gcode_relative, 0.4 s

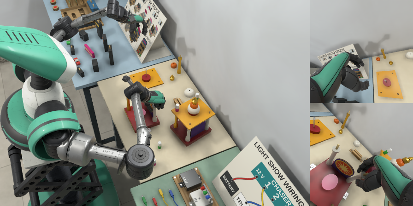R 486 -55 117, 2 -2 -100, 98 18 1, 19, tips 15 29 124, 24 62 126, 6 64 125, -10 42 57, -22 41 52. L 543 269 282, 9 -9 -99, -92 -40 -5, 49, tips 15 -14 124, 24 -76 125, 6 -80 125, -10 -40 66, -21 -39 59. Base. Camera 126 -907 1265, 25 59 -77, 92 -39 0

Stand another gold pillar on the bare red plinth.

T1 G91 G1 X0.6 Y-1.4 Z32.8 A0.0 B0.0 C0.0 S31.4
T1 M100 (index) 0.0 1.0 0.0
T1 M100 (middle) 0.0 1.3 0.0
T1 M100 (ring) 0.1 -0.2 4.4
T1 M100 (little) 0.2 -0.4 3.5
T2 G91 G1 X67.6 Y-19.0 Z-39.1 A-4.6 B-2.5 C15.2 S33.1
T2 M100 (thumb) 0.0 -4.0 0.1
T2 M100 (index) 0.0 2.3 0.0
T2 M100 (middle) 0.0 6.0 0.1
